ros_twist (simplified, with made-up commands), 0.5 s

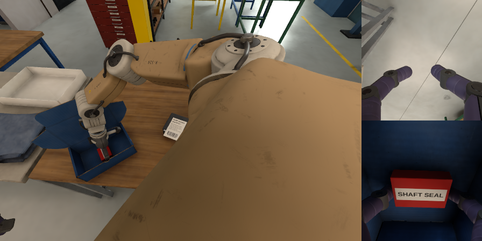R 479 -180 27, 13 22 -97, -85 53 0, 65, tips 0 -42 146, 0 39 146. L 438 136 217, 18 17 -97, -68 74 0, 24, tips 0 20 146, 0 -20 146. Base. Head -68 55. Camera 45 -68 672, 22 -53 -82, -92 -38 0

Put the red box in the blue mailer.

right_twist: {linear: {x: 0.001, y: -0.001, z: -0.012}, angular: {x: 0.00, y: 0.00, z: 0.00}}
right_gripper: {position: 0.050}
right_thumb: {thumb_x: 0.000, thumb_y: -0.008, thumb_z: 0.002}
right_index: {index_x: 0.000, index_y: 0.009, index_z: 0.004}
left_twist: {linear: {x: 0.000, y: 0.000, z: 0.000}, angular: {x: 0.00, y: 0.00, z: 0.00}}
left_gripper: {position: 0.025}
left_thumb: {thumb_x: 0.000, thumb_y: 0.000, thumb_z: 0.000}
left_index: {index_x: 0.000, index_y: 0.000, index_z: 0.000}
cmd_vel: {linear: {x: 0.000, y: 0.000}, angular: {z: 0.000}}
head: {pan: 0.00, tilt: 0.00}
